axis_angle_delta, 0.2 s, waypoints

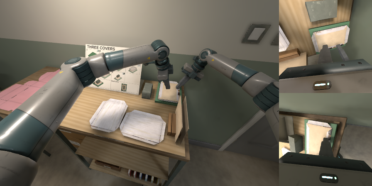R 780 -226 48, 8 42 -91, -16 -89 -42, 0. L 686 -133 117, 22 -32 -92, 95 -14 28, 0. Base. Camera 140 4 535, 75 5 -66, 6 -100 0

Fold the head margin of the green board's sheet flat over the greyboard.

right position: 0.0 0.0 -0.2; rotation: -0.18 -0.07 0.98 0.5
left position: -7.1 -1.1 -4.5; rotation: -0.26 0.86 -0.44 1.7
base: 0.0 0.0 0.0
